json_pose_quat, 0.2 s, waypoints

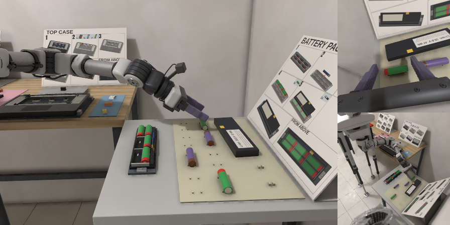R 801 223 48, 83 6 -56, 7 -100 0, 78. Camera 739 -548 340, -5 93 -35, 100 4 -2
{"arm": {"position": [0.801, 0.223, 0.048], "rotation": [0.015, -0.882, -0.031, -0.470], "gripper": 0.078}}

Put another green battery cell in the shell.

{"arm": {"position": [0.801, 0.223, 0.036]}}
